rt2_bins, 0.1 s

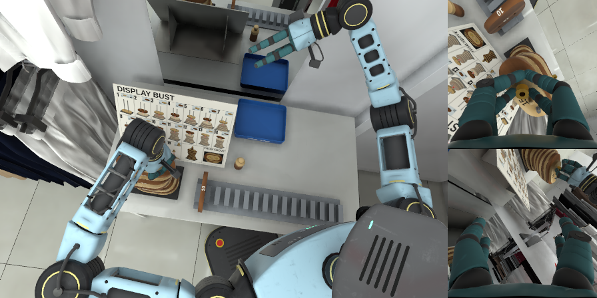R 585 -84 475, 23 74 -64, -52 65 56, 112, tips 19 -66 131, 19 66 131, -19 66 131, -19 -66 131. L 437 270 273, 0 1 -100, -48 88 0, 0, tips 18 8 127, 19 -3 125, -19 -17 130, -19 17 130. Base. Camera 203 226 1006, 28 -20 -94, -35 -93 9

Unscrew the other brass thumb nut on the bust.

0 128 128 128 128 128 128 0 128 128 128 128 128 128 128 128 128 128 128 128 131 126 128 128 128 171 255 128 128 128 128 128 128 128 128 128 128 128 128 128 128 128
